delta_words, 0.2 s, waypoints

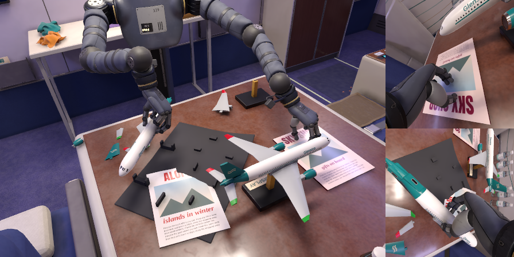R -168 566 731, -44 88 -17, 89 39 -25, 31, tips 17 21 125, 24 68 126, 6 67 125, -10 43 55, -22 42 50. L 353 696 777, 8 99 -7, -74 11 67, 30, tips 15 -24 124, 23 -69 125, 6 -70 125, -10 -40 66, -21 -39 59. Base. Camera 1444, -4 62 78, 100 7 0

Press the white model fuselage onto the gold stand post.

R right 0 close 15t504530491i498484495m499487495r500500500l500500500 L left 2 down 3 tipaway 0 open 3t504503500i500500500m500500500r500500500l500500500 B500500500
